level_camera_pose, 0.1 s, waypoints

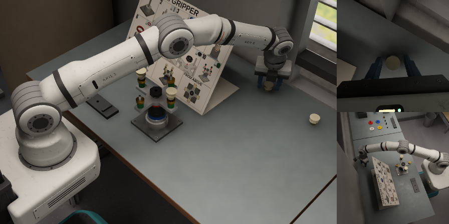R 341 1045 1164, 4 98 20, 98 1 -22, 50. Base. Camera 1068, 0 71 70, 100 0 0
R585761541504598520598501478050 B500500500

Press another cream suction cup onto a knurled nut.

R585761541504598520597501477024
